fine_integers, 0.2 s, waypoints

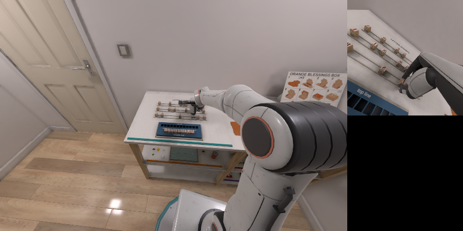R 644 207 42, 1 -1 -100, 98 19 0, 8, tips 21 44 176, 22 84 179, 9 61 105, -14 57 94, -31 56 85. Base. Camera 20 179 633, 69 19 -70, 27 -96 0
64413,20742,4176,19939,24176,-19,769,2135,4380,17647,2245,8410,17872,893,6147,10530,-1370,5720,9394,-3055,5579,8464,0,0,0

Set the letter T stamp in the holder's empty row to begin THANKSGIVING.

64432,20699,4517,19942,24175,-20,619,2131,4478,17637,2244,8066,17724,898,6106,10467,-1373,5706,9323,-3027,5563,8427,-1,5,0
